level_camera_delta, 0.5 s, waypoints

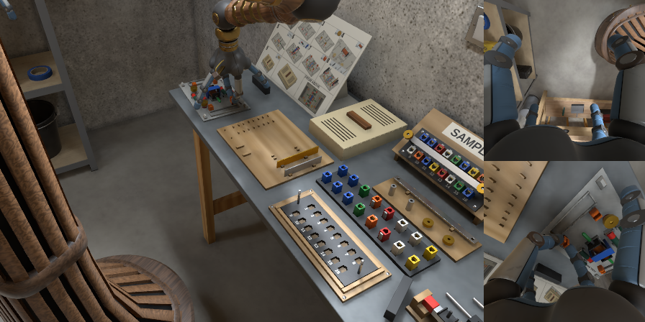R -33 748 1176, 5 100 4, -42 -2 91, 12, tips 0 -15 179, 127 0 172, 0 16 179, -127 0 172. L -839 511 1305, 0 100 0, 98 0 -21, 195, tips 0 110 179, 110 0 179, 0 -110 179, -110 0 179. Base. Camera 788, 0 66 75, 100 0 0

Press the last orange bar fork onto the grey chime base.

R500508500501500501488t500504498i500500500m500493497r500500500 L500500500500500500500 B500500500
